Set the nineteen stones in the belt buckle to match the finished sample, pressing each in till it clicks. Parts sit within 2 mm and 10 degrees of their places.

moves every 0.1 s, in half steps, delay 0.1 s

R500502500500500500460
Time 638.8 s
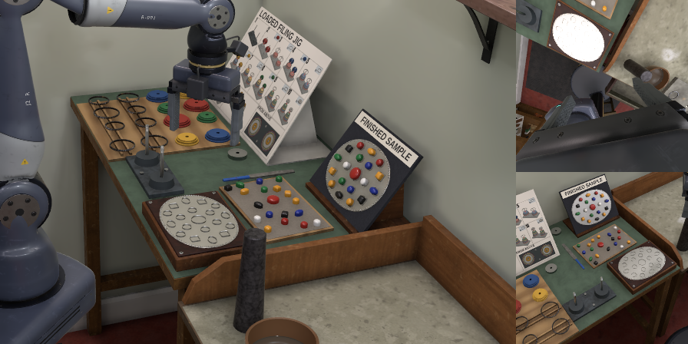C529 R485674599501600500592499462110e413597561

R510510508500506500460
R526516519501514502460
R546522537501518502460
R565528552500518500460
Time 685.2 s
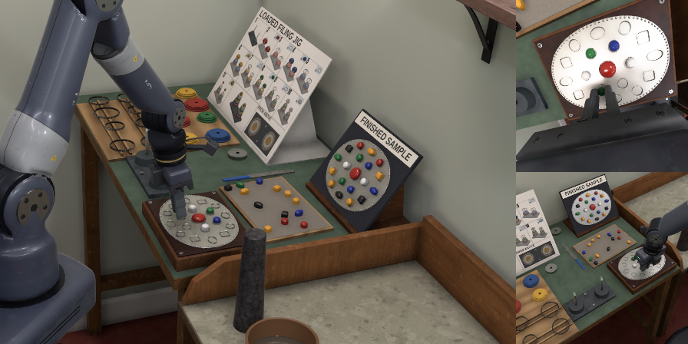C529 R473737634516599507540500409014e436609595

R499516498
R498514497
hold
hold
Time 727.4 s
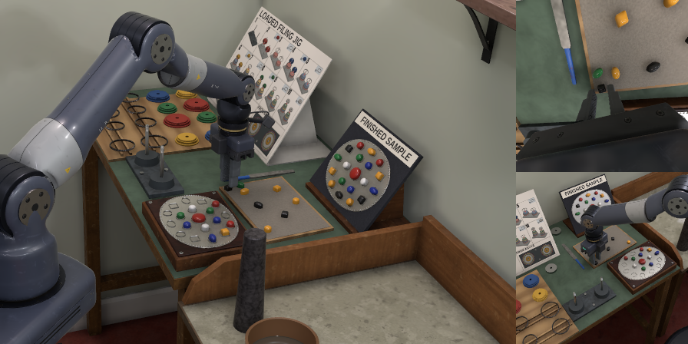C529 R498741680500600500560500420023e454641622

R499518498
R499516498
R499510498
hold
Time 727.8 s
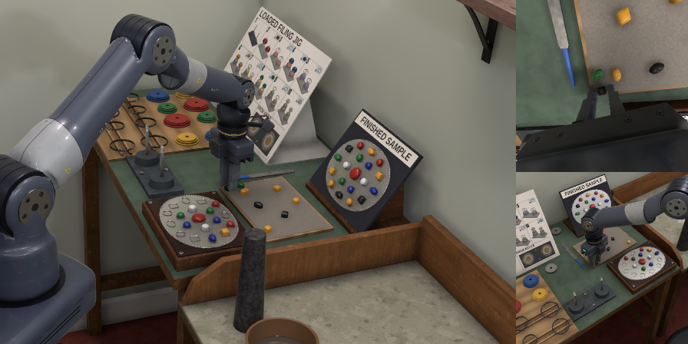C529 R498744680500600500560500420023e455642622

hold
R500502500502500499477
hold
R499500498500500500500
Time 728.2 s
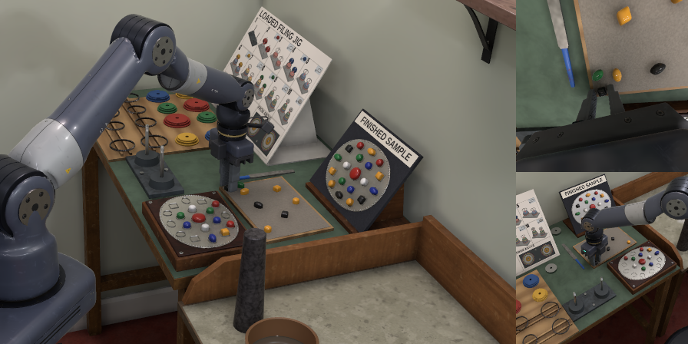C529 R498745680500600500560500420023e455642622

hold
hold
hold
hold
hold
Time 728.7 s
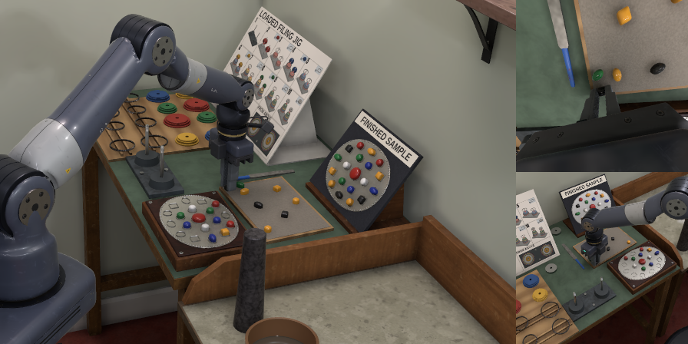C529 R498744680500600500560500420014e455642622

R501498497
R501486497
R498470497
R494458487500506500500
R488454472500512500500
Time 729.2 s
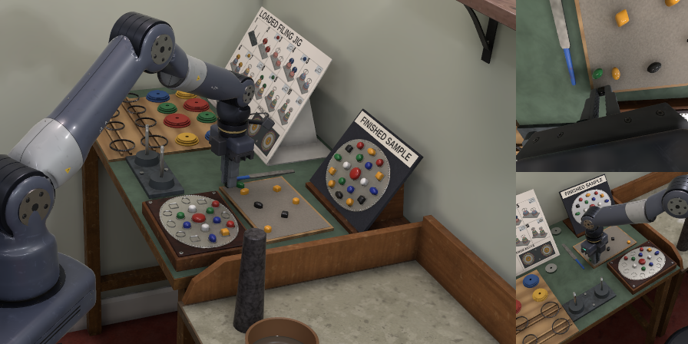C529 R498741679500600500560500420014e454640621

R476462449500514500500
R466476429500514500500
R461488418500514500500
R461498421498514501500
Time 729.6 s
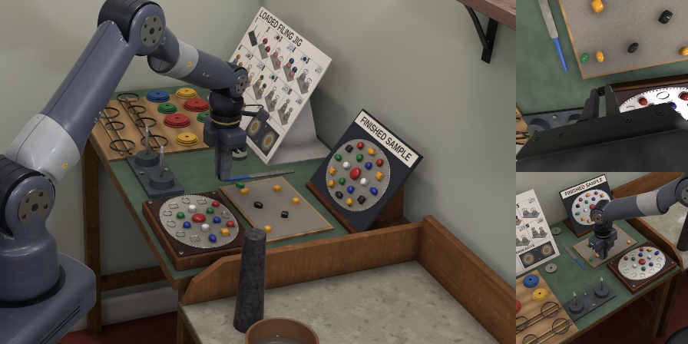C529 R493733669500600501552500415014e450629614

R466504429498514501500
R471506442498514501500
R480512460500510500500
R489516479500506500500
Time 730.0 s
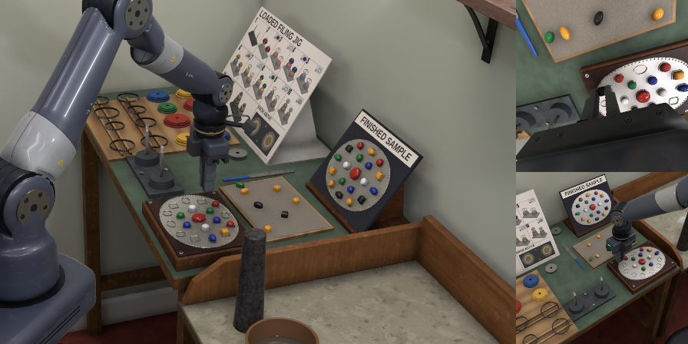C529 R485732655500600500543500409014e445619605

R496512490
hold
hold
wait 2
R499510498
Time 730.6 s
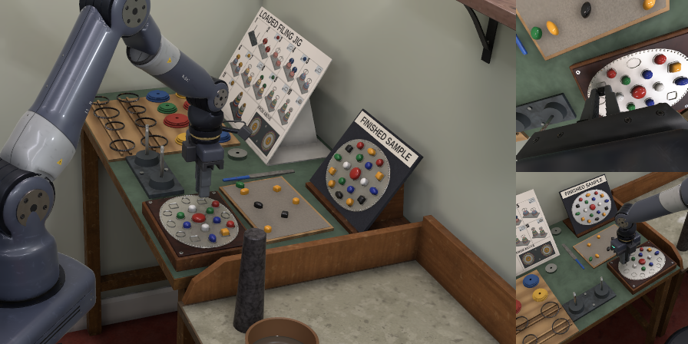C529 R484734652500600500540500408014e445618604

R500512500
hold
hold
R499508498
R499512498
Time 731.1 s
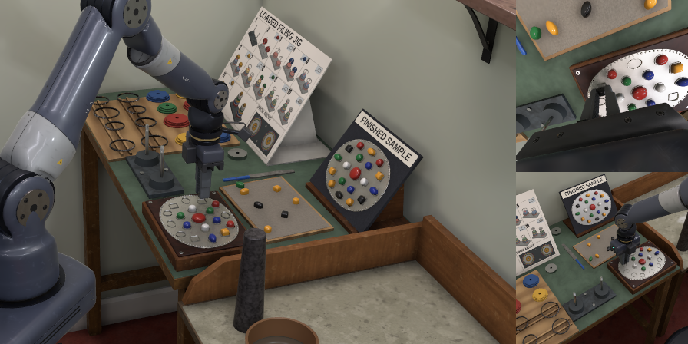C529 R484735652500600500540500408014e445619605

R499518498
R501522497
R501522497
R499518498
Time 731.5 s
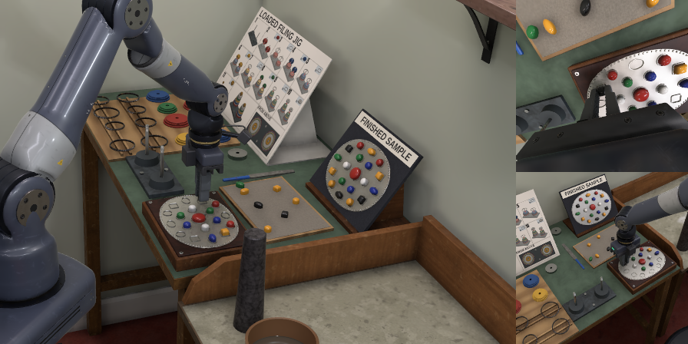C529 R484737652500600500540500408014e446620606

R499516498
R499516498
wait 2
R499514498
R499510498500500500515
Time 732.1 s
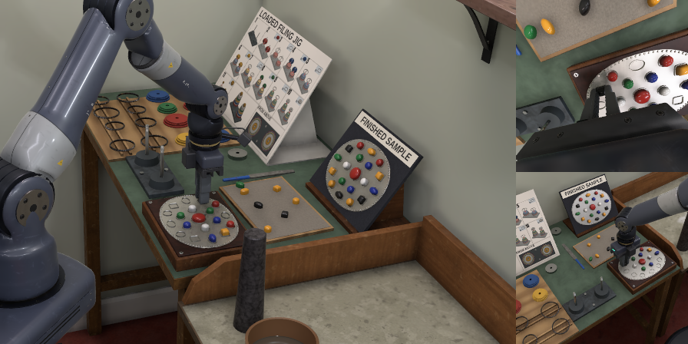C529 R484738652500600500540500408014e446620606

R499510498500500500505
hold
hold
R499502498
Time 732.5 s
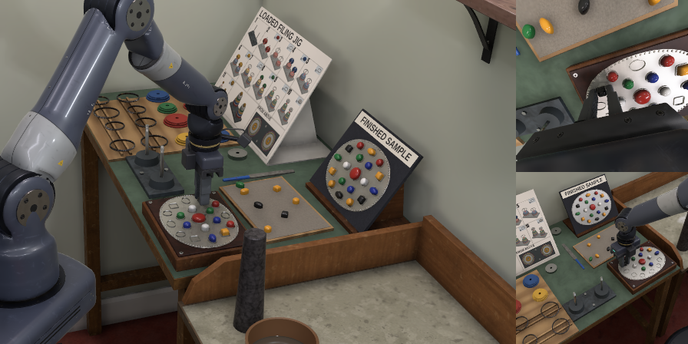C529 R484738652500600500540500408019e446621606

R499492498
R506482501
R531486509
R561496519
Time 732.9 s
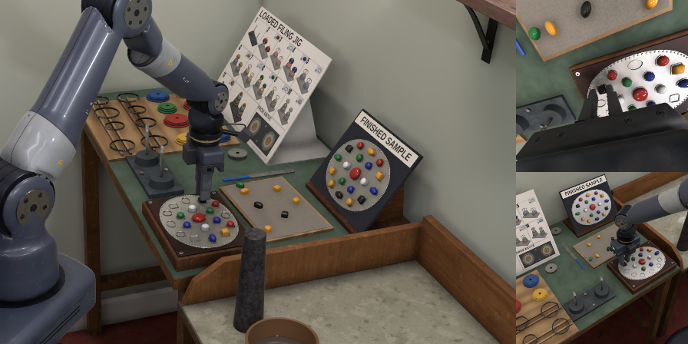C529 R485735652500600500540500408019e445619605

R585504527
R597506532500500500505
R601512534
R601514534
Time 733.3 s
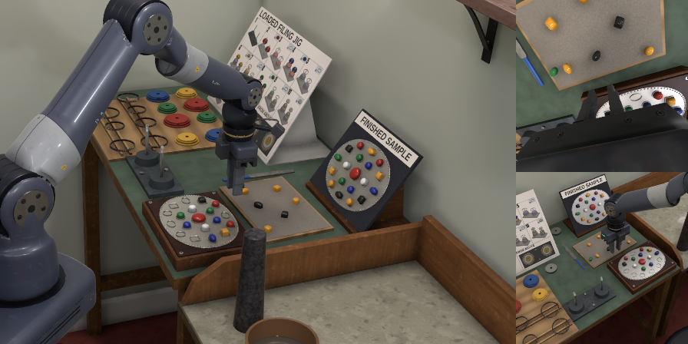C529 R504734659500600500540500408024e454627608

R600518532
R600522532
R591524529
R577524525
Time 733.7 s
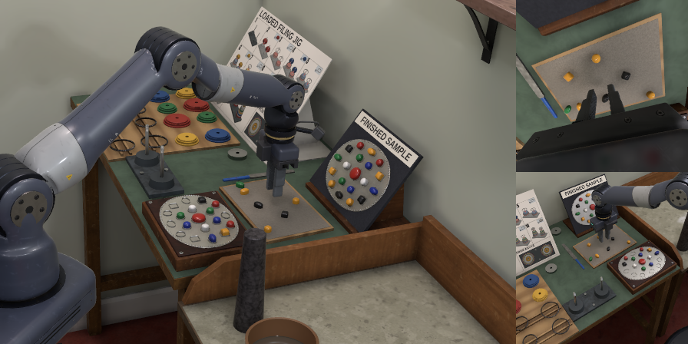C529 R526738666499600500540500408024e467645613

R554522519
R532516511
R514508503
hold
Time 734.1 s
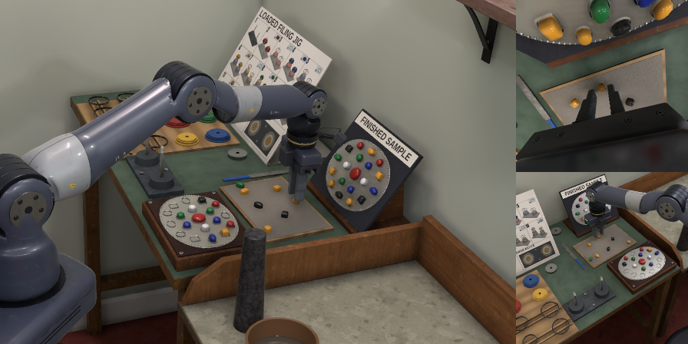C529 R536742669500600500540500408024e474661616

hold
hold
hold
R500498500
R500494500
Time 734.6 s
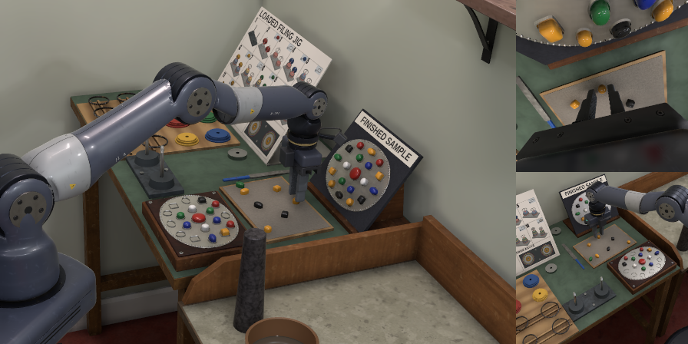C529 R536742669500600500540500408024e474662616

hold
hold
hold
R498510497
R498518497
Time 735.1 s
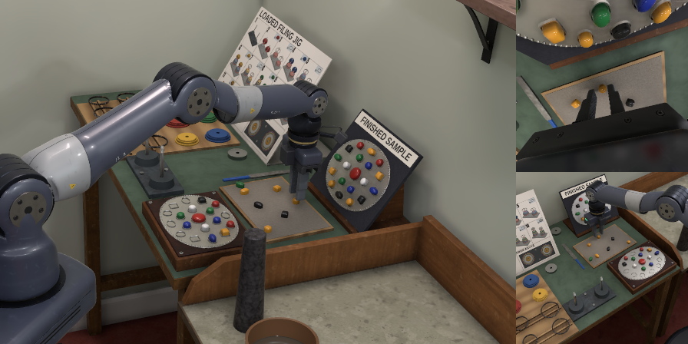C529 R536741669500600500540500408024e474662616

R499518498
R497510499
R497504499
hold
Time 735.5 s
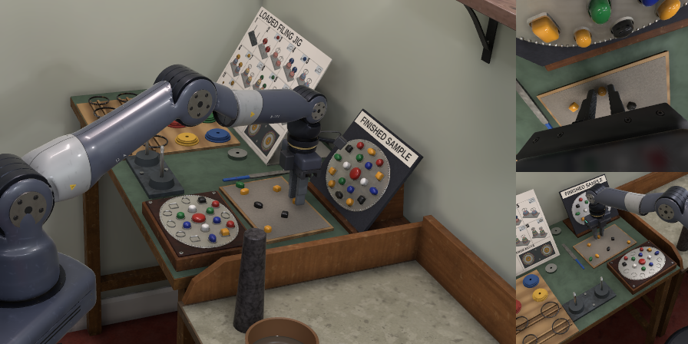C529 R536744669500600500540500408024e474663617

R499502498500500500476
hold
hold
hold
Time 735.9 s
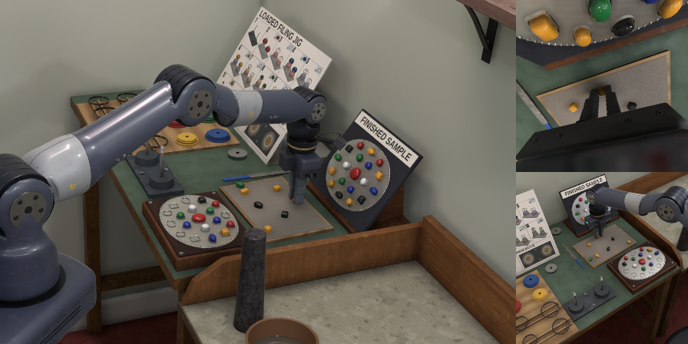C529 R536744669500600500540500408015e474663617

R499498498
R499484498
R496470498
R474466488500504500500
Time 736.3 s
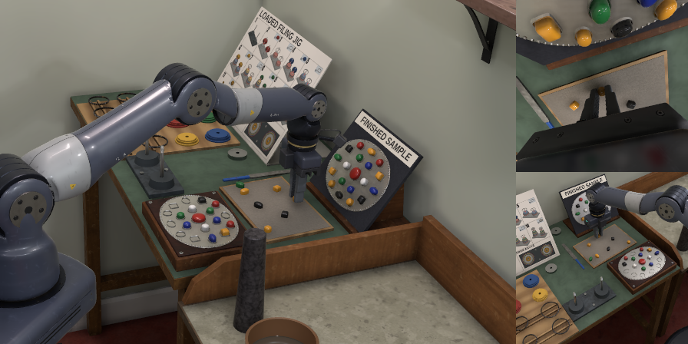C529 R536742669500600500540500408014e474662616

R448466476500508500500
R423468463500508500500
R410476457500508500500
R402482455500510500500
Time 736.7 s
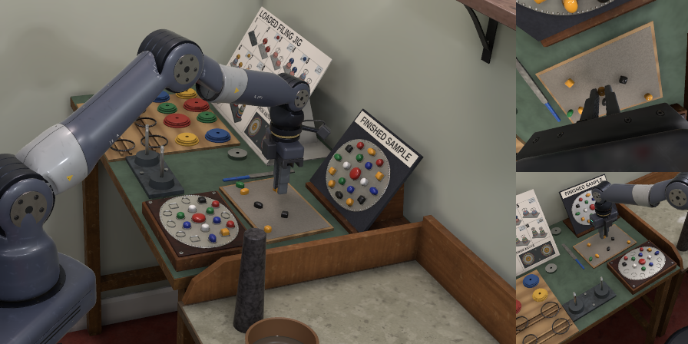C529 R524735663500600500535500406014e468645613

R403488454498510501500
R402492452498510501500
R403496454499510503500
R402500452499510503500
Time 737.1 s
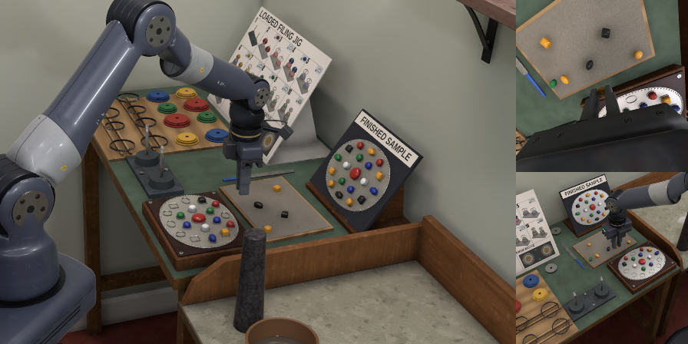C529 R503733654501600500528500404014e455627607

R403502454498508501500
R403500454500508500500
R404506456500510500500
R413508458500510500500
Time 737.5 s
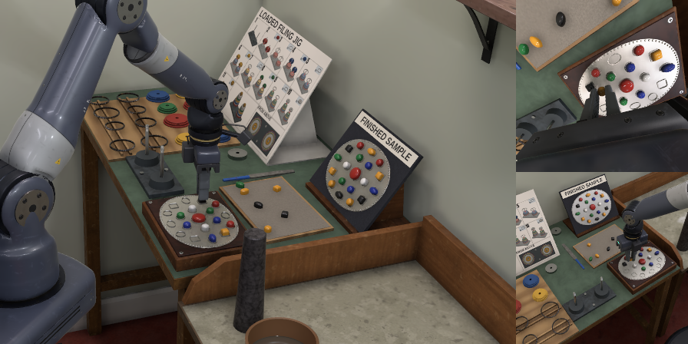C529 R481732644501600500522500402014e444616600

R426510464498508501500
R446514474499506503500
R470518486501504502500
R488516491
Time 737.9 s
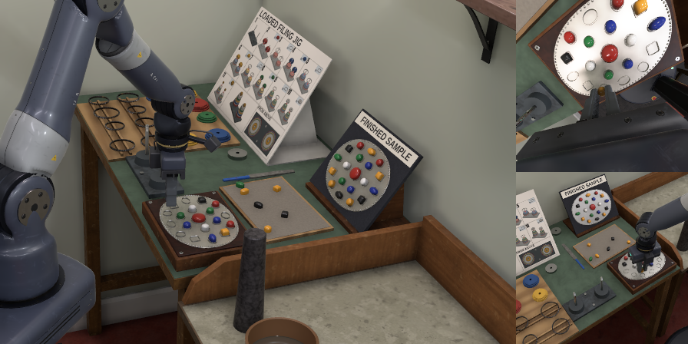C529 R467733638500600500516500401014e436610596

hold
hold
R500506500
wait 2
R502508499
R502512499
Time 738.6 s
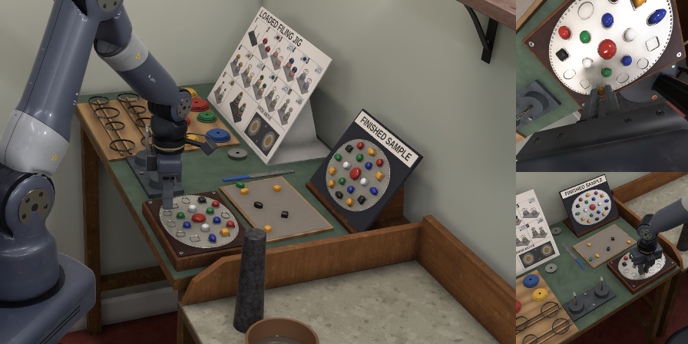C529 R466734638500600500516500401014e435610596

hold
hold
hold
R499512498
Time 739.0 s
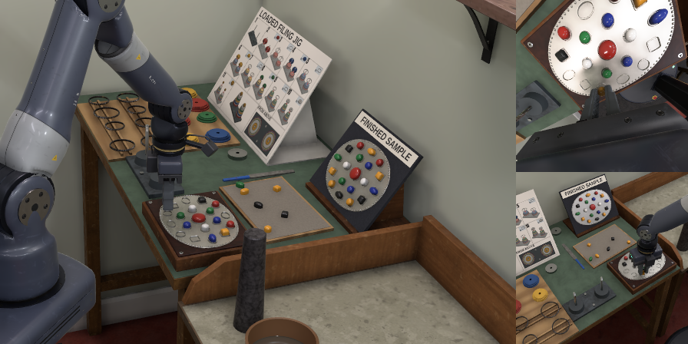C529 R467735638500600500516500401014e436610597

R497520499
R498522501
R500520500
R501518497
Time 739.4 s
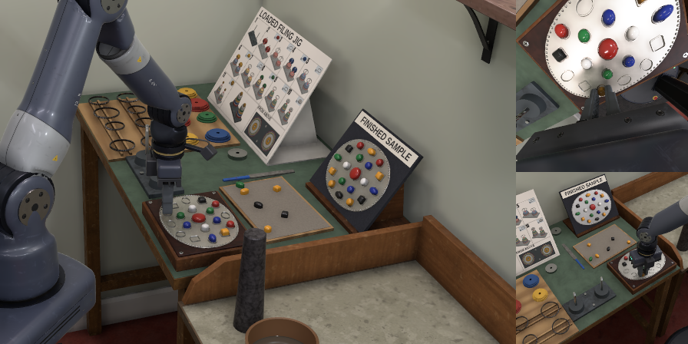C529 R466737638500600500516500401014e437611598

R499516498
R499516498
hold
hold
R499512498
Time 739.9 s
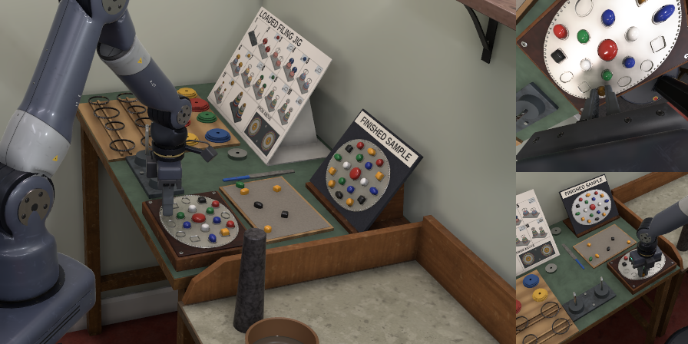C529 R466738638500600500516500401014e437612599

R499510498498502501515
R499510498500502500506
R500508500500500500500
hold
R500504500
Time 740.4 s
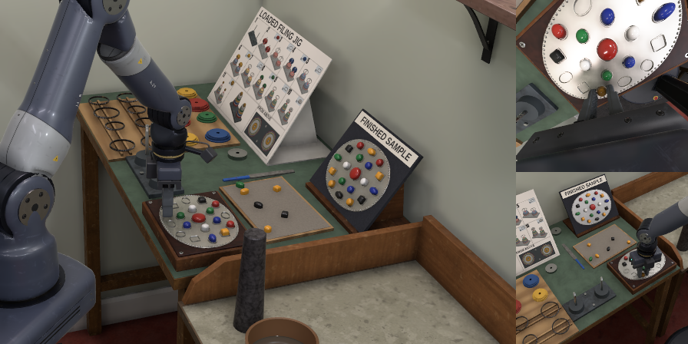C529 R466738638500600500515500401020e437612599

R499492498
R504482502500502500500
R518486522500510500500
R536496543500520500500
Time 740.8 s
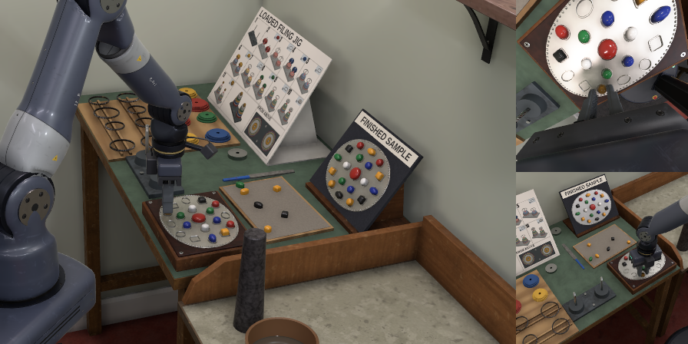C529 R467736638500600500515500401020e436611597

R551504563500526500500
R560506574500528500503
R562508577500526500500
R563508576502526499500
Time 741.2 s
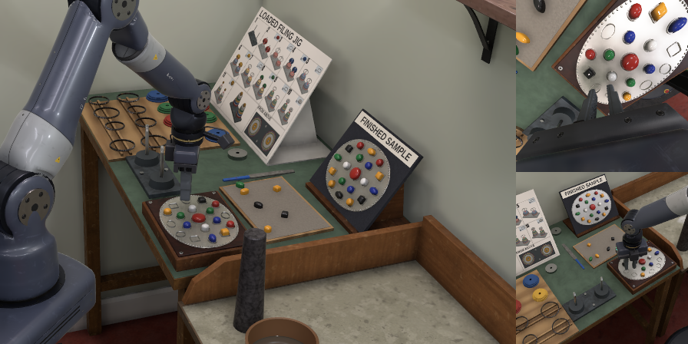C529 R477734651500600499497499400023e441616604

R563508576502526499500
R562506577502526499500
R562512577500526500500
R560518574500524500500
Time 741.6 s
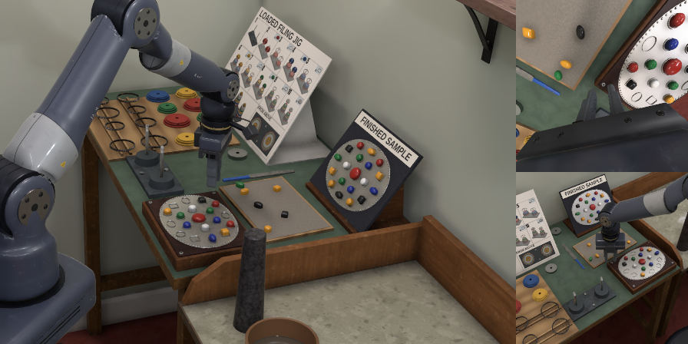C529 R491734668500600500477500403023e449628613

R552526564502526499500
R542532552502524499500
R527526533502518499500
R515522517502510499500
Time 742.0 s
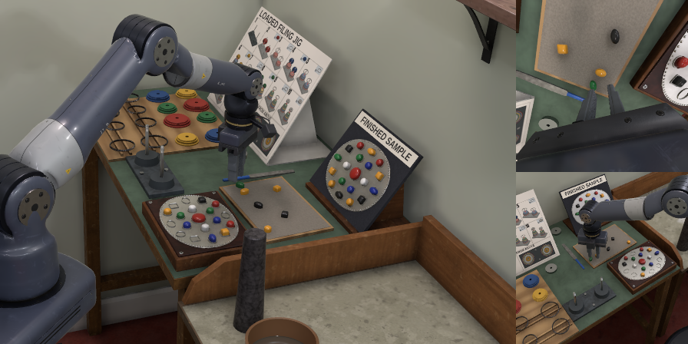C529 R502739682499600499459499409023e456644622

R506512506
R501506502502502499500
hold
hold
